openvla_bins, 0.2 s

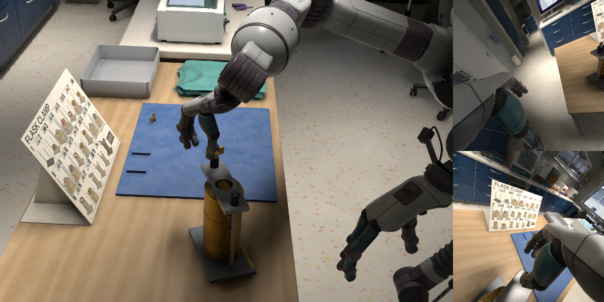R -65 -11 1390, -3 84 54, -65 -43 63, 50, tips 18 21 153, 34 91 154, 9 92 155. L 274 187 1019, -5 84 54, 91 -18 36, 119, tips 22 14 152, 30 -130 154, 6 -130 154. Base. Camera 1019, 4 -84 -54

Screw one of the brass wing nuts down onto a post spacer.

128 117 146 128 128 128 103 129 128 128 128 128 128 128 128 128 128 128 128 128 128 128 255 128 128 128 128 128 128 128 128 128 128 128 128
